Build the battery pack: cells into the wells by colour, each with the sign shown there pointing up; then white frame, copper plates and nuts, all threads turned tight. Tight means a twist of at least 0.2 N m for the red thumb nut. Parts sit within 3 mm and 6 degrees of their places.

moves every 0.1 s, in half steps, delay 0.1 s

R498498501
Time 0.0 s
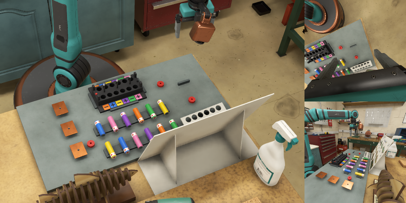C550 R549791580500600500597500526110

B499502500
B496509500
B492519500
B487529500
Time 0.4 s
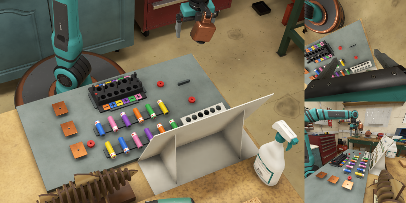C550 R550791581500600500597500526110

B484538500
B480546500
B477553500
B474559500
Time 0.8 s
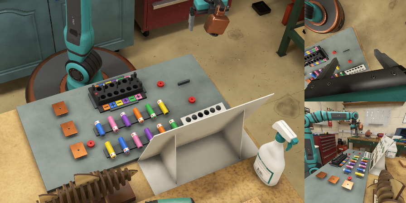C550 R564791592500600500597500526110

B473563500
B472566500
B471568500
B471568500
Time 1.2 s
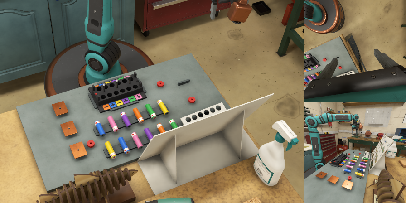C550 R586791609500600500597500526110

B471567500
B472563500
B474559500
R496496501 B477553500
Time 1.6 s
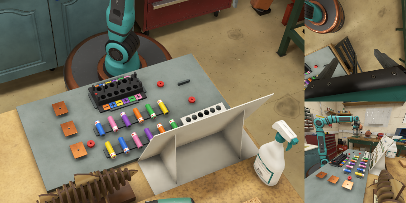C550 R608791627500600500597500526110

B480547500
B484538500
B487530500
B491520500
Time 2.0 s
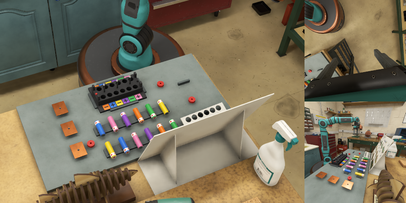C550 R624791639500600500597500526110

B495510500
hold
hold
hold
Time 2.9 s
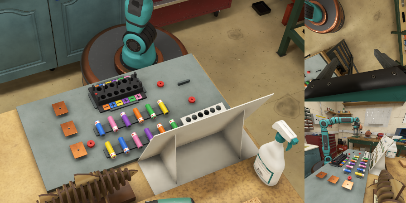C550 R627791641500600500597500526110

R425510443500546500500
R406512428500558500500
R396516420500566500500
R390518416498570500500
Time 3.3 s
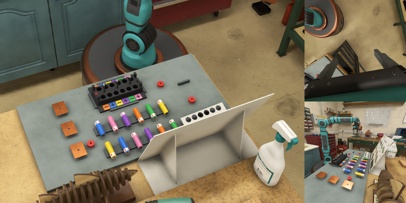C550 R620792636500600500600500510110

R388518416498570500500
R388518416498570501500
R388518416500570502500
R388518416500570502500
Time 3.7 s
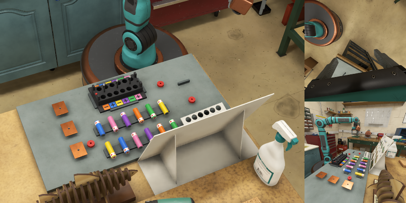C550 R601796620501600500594499467110

R387518413500570502500
R387518413498570501500
R387518415498570501500
R388518416498570501500
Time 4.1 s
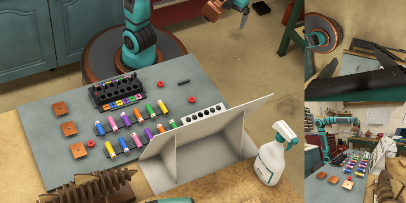C550 R585799608501600501578500437110

R388518416500570502500
R389518414500570502500
R389520414500570502500
R389518414500570502500
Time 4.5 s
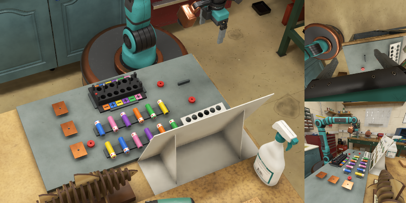C550 R565802593501600500544500410110

R389518414500572502500
R389518414500572502500
R389520414498572501500
R388518416498570501500
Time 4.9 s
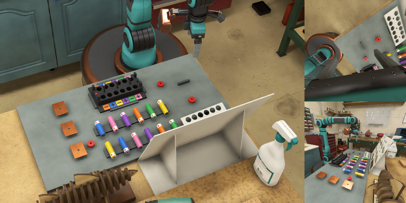C550 R548806579501600501505501400110

R388518416500570502500
R389518414500570502500
R389518414500570502500
R389520414500570502500
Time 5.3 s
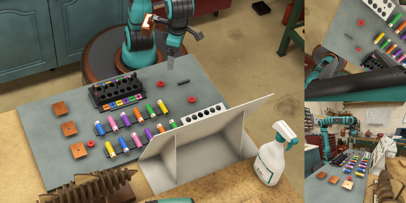C550 R530809565501600500467500406110

R391518414500570502500
R391520414500570500500
R390518416500570500500
R394518419500568502500
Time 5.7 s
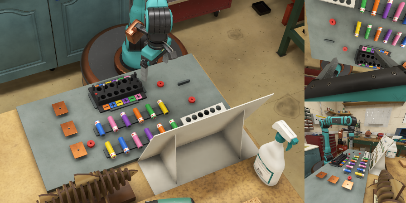C550 R513812551500600500433500426110

R409514431500558502500
R431512446500544502500
R458506469498528501500
hold
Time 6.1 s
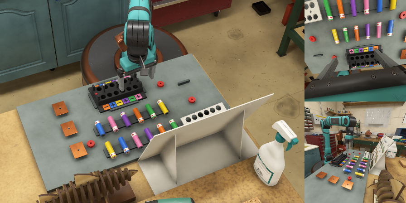C550 R497815539500600501412501453110

hold
R500496502
hold
hold
hold
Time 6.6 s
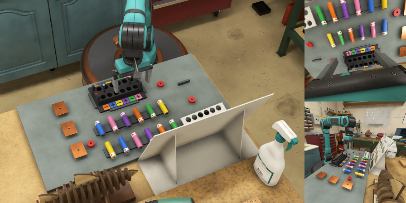C550 R495816537500600500409500458110

hold
hold
hold
hold
R503494505
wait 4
R516502485499500498460
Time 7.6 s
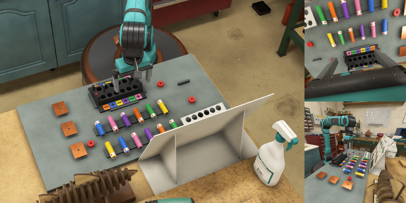C550 R495815537500600500409500458110

R533506467497500497460
R555514441495500497460
R569520424493500496460
R580526414491500496460
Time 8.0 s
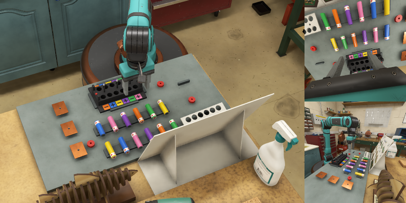C550 R499816533501600498409500458070

R581530410489500495480
R582538413489500495500
R580544414489500495500
R577550418491498496500
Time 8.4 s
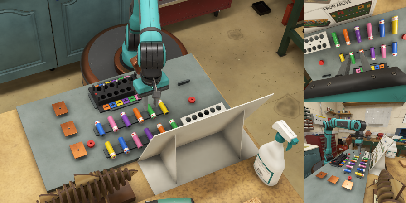C550 R513822517503600493409500458029

R572554423491498496500
R561548434
R547536451495500497500
R529520472
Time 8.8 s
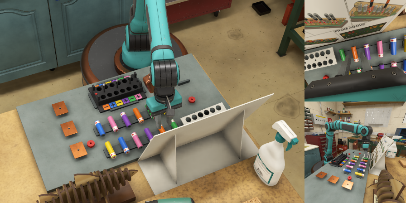C550 R524831504505599489409500458029

hold
hold
hold
hold
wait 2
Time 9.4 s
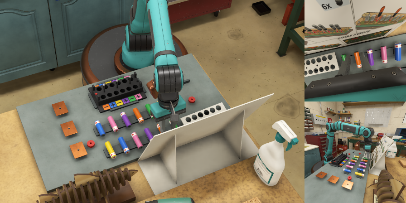C550 R527833501506599488409500458029

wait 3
R500522500
R499548498
R499564498
R499558498498500500497
R500538502
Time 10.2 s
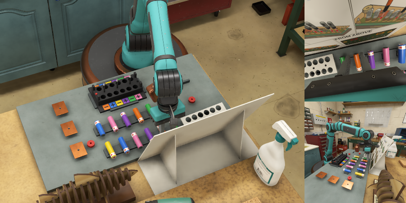C550 R527839501506599488409500458029

hold
hold
R500498502500500500497
hold
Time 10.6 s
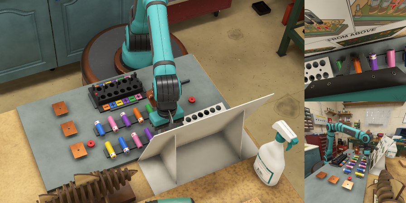C550 R526844501506599487409500458026

R500498502500500500497
hold
R501498502500500500497
hold
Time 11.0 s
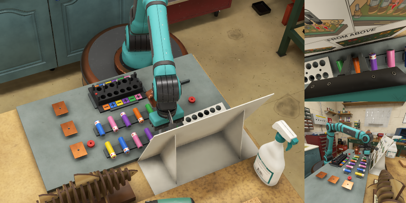C550 R526844501506599487409500458020

R501496502500500500497
hold
hold
hold
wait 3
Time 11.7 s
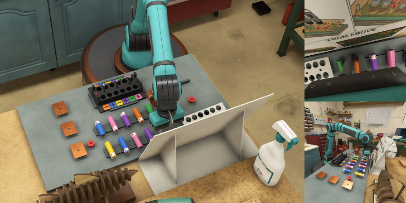C550 R526844501506599487409500458018

hold
R500494502
R494472507
R484446515498498500500
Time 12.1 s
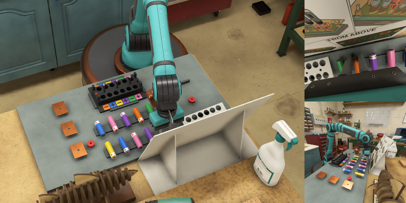C550 R526844501506599487409500458018

R458426537493492496500
R432422560487486493500
R411426582480476487500
R404432594474466479500
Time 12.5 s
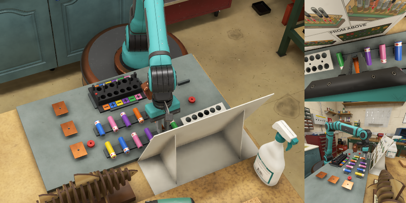C550 R521835505508598485411501455018

R403442604466456471500
R404448611461448464500
R402452617458444461500
R402456617456442459500
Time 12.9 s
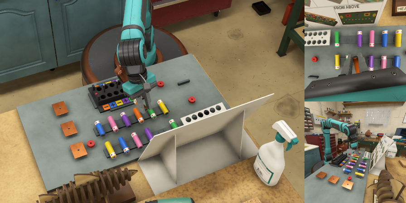C550 R506826521527592473423503436018

R409470608459440455500
R416482593462442454500
R434496569471448458500
R452502548479460466500
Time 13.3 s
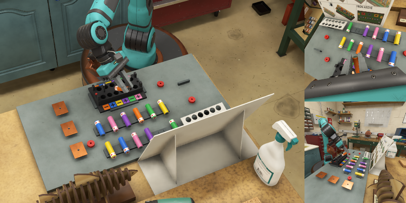C550 R490820538558575467449502414018

R470502530489474479500
R481500518
R487492511500494500500
R490486508503498507500
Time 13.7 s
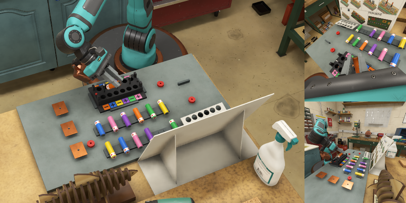C550 R484821544574562472465500406018

R488482505504500511500
R488480507505500514500
R488480507505500514500
R488482507505500512500
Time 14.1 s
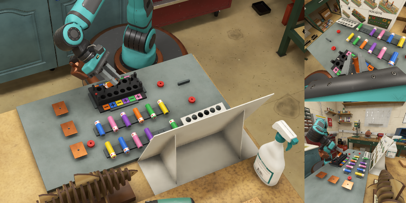C550 R482819545571565474466500406018

R490486506502500509500
hold
hold
hold
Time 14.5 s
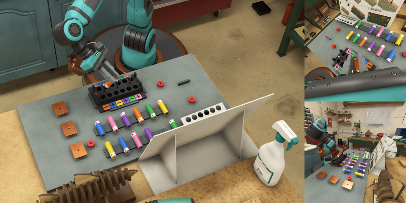C550 R480817546568569475466500406018

hold
R495504486497500495500
R488512472496500491500
R483526467496500489500
R484536474496500491500
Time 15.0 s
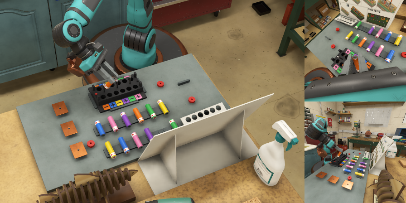C550 R479817544569568475466500406018

R491542487
R494544499499500498500
R497536503
R495524503
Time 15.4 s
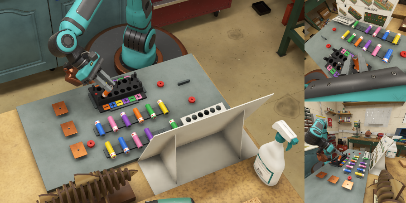C550 R477824540572564474466500406018

R495510505504500509500
R493502504508500520500
R490502506514500536500
R490502508518502547500
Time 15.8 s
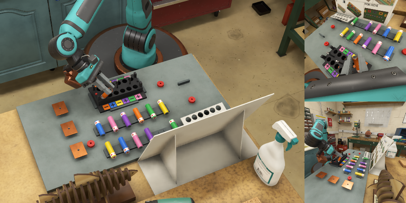C550 R476827541571566474466500406018

R488502507521502558500
R490502508522502563508
R490502508525500566500
R490502506525500568500
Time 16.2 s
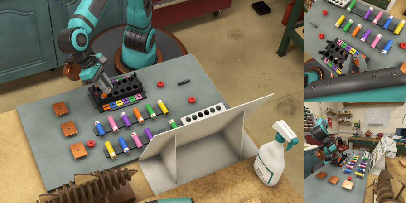C550 R474828541551584481466500406018

R490500506526500570500
R493498504525500568500
R492498506517496549500
R492498506510492529500
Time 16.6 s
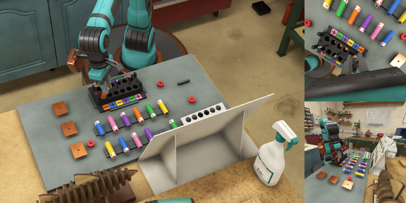C550 R472828542512599496466500406018

R487502509502484511500
R487504509501480504500
R487508509500478502500
R488512507500480500500
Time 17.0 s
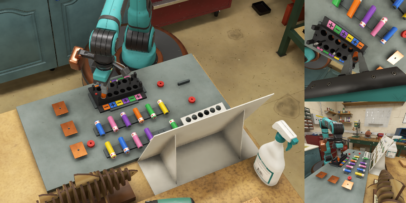C550 R471829543500600500472500404018

R492514506500484500500
R495516505
R500512502
R500508502
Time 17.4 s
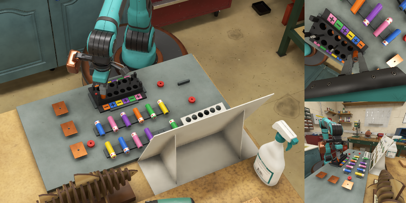C550 R469831543500600500482500402018

hold
R501502502
hold
hold
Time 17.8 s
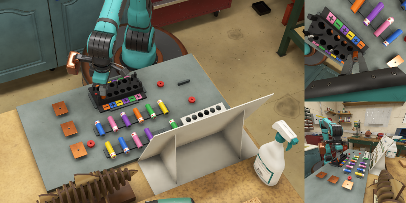C550 R469832543500600500482500402018

hold
hold
hold
R501498502
hold
hold
hold
R501496502
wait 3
R501498502500500500510
R501500502500500500504
R501498502
R501486504
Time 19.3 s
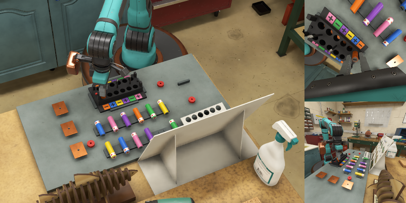C550 R469832543500600500482500402022

R501468502
R501446502
R505438497500502500500
R511448478501512502500
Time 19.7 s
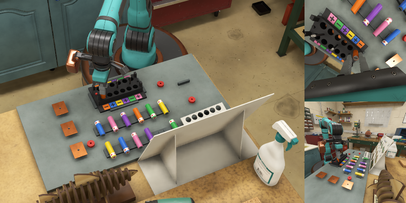C550 R469829543500600500482500402022

R522468452503526505507
R532484419504542509500
R541490397505554512500
R548490386505560512500
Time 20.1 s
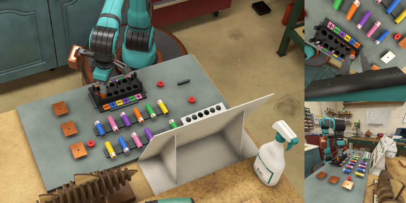C550 R471823537498600501471501404029

R551494381505562512500
R551500381505562512500
R551512383506560510500
R550524384508556510500
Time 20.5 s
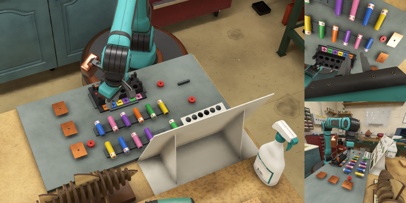C550 R479822518492600506441501419029

R550536386508552508500
R549544390509548506500
R547548396507546506500
R539542415505538503500
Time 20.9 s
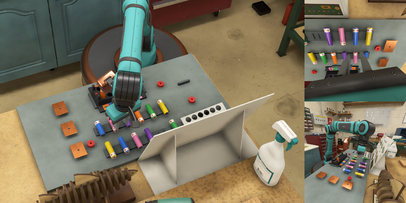C550 R486826501490599513421500438029

R530532435503528503500
R519516463501516502500
hold
R505498497500504500500
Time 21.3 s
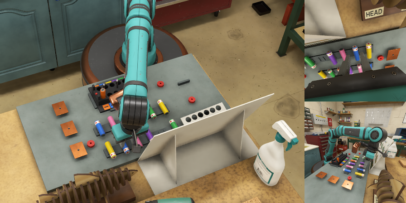C550 R492833487491598518410500457029

hold
hold
R500502502
R500522502
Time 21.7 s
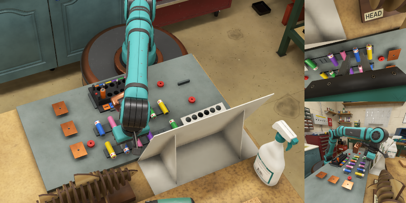C550 R493833486491598519409500458029

R500546502
R501560502
R502558500500498500497
R501538502
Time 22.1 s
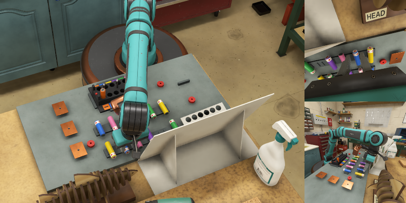C550 R492839486492598519409500458029

hold
R501504502500500500497
R501498502
R501498502500500500497
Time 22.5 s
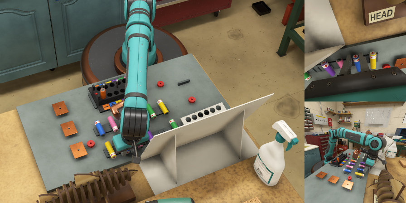C550 R492844486491598519409500457023

hold
R501498502500500500497
hold
hold
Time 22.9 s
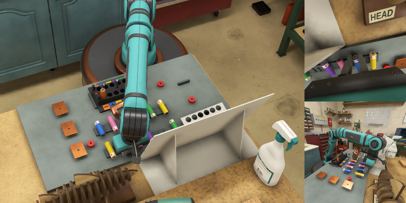C550 R492845486492598519409500458018

R501496502500500502497
hold
hold
hold
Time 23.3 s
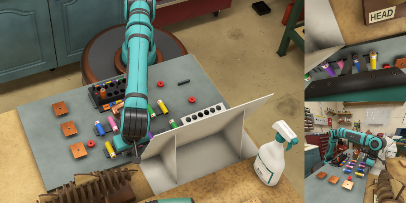C550 R492845486491598519409500458018

R502470511495496497500
R503444521488490491500
R502424544474478481500
R503422566461468472500
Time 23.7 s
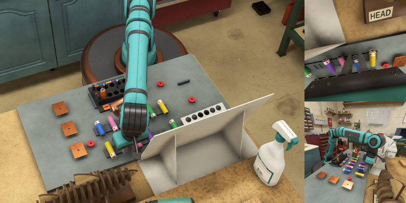C550 R493840487493599515411501455018

R500428588451458466500
R498432604446454460500
R490438619447454456500
R483444634452454452500
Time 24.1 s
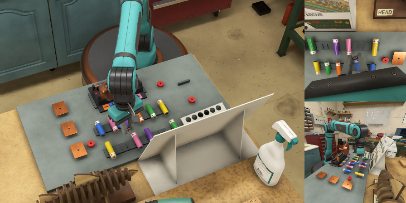C550 R492829501512599490424502435018

R474450644457454449500
R468454653460452445500
R463460656460452445500
R462468651462454446500
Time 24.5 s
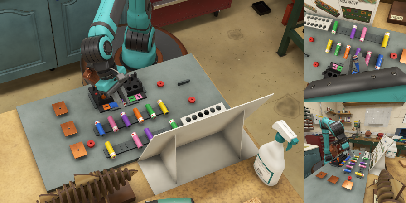C550 R488822524544586474444504417018

R467490620468462453500
R477514581478470464500
R488522540487480476500
hold
